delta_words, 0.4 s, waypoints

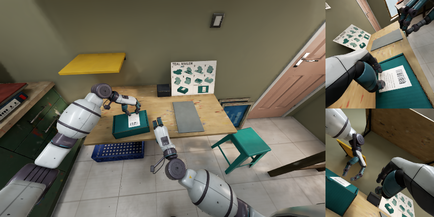R -34 537 367, -21 45 87, -17 -89 42, 13, tips 21 41 153, 30 75 154, 6 75 154. L -210 578 500, 2 100 1, -90 2 -44, 28, tips 21 -34 153, 30 -82 154, 6 -82 155. Base. Head -4 47. Camera 1490, 0 73 68, 100 0 0

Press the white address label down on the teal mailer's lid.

R left 3 down 2 cw 1 open 1t500499500i500500500m500501500 L left 2 down 2 near 1 tipaway 0 open 1t500500500i500500500m500500500 B500500500
